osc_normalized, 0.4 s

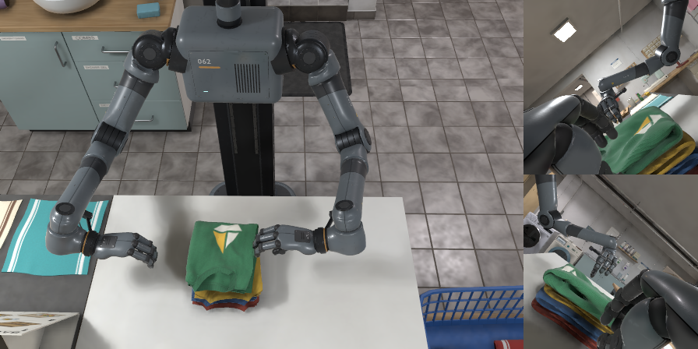R 581 -192 111, 2 57 -82, 3 82 57, 10, tips 16 33 123, 25 60 125, 6 60 124, -14 61 121. L 547 122 120, 2 -64 -77, -2 77 -64, 43, tips 17 -17 124, 26 -77 125, 6 -77 125, -15 -78 121. Base. Camera 1189 177 1284, -60 -6 -80, -6 100 -3

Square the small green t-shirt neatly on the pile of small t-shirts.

[0.000, 0.000, 0.000, 0.000, 0.000, 0.000, 0.79, 0.000, 0.000, 0.000, 0.000, 0.000, 0.000, 0.000, 0.000, 0.000, 0.000, 0.000, 0.000, -0.028, -0.141, -0.066, 0.000, 0.000, 0.000, 0.10, 0.000, 0.000, 0.000, 0.000, 0.000, 0.000, 0.000, 0.000, 0.000, 0.000, 0.000, 0.000, 0.000, 0.000, 0.000]
